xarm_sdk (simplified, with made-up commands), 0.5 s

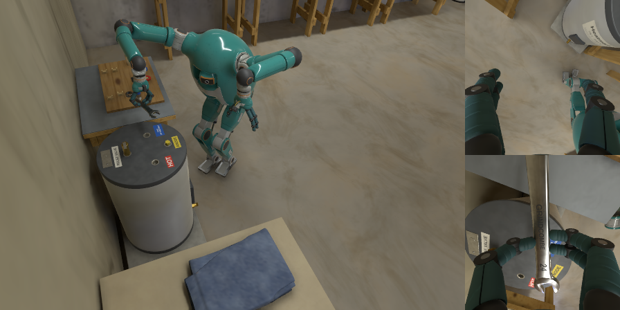R 525 -137 925, 11 -1 -99, -97 20 -11, 18, tips 0 -19 131, 12 17 131, -12 17 130. L 424 428 1029, 0 0 -100, 0 -100 0, 126, tips 0 75 145, 12 -74 147, -12 -74 147. Base. Camera 1407 1008 2001, -58 -37 -73, -56 83 3
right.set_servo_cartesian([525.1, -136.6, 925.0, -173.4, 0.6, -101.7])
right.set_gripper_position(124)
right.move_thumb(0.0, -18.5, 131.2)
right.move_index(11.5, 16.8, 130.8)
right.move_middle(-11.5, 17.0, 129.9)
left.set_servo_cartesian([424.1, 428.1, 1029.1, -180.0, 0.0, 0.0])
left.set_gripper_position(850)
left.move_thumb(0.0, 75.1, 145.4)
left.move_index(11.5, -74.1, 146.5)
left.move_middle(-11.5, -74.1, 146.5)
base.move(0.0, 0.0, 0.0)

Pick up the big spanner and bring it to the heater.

right.set_servo_cartesian([524.9, -136.8, 926.3, -173.4, 0.6, -101.7])
right.set_gripper_position(25)
right.move_thumb(0.0, -4.4, 121.1)
right.move_index(11.5, 7.7, 126.8)
right.move_middle(-11.5, 5.3, 123.1)
left.set_servo_cartesian([423.8, 427.8, 1029.4, -180.0, 0.0, 0.0])
base.move(36.6, 53.3, 0.1)
